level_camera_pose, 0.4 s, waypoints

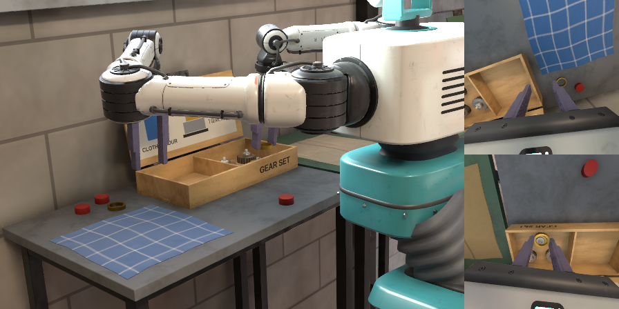R 59 397 1526, -10 99 13, -80 0 -60, 40. L -204 383 1354, -6 100 7, -81 0 -59, 56. Base. Camera 486, -1 27 96, 100 5 0
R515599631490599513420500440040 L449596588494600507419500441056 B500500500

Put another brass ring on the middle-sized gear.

R504600657490598514420500440030
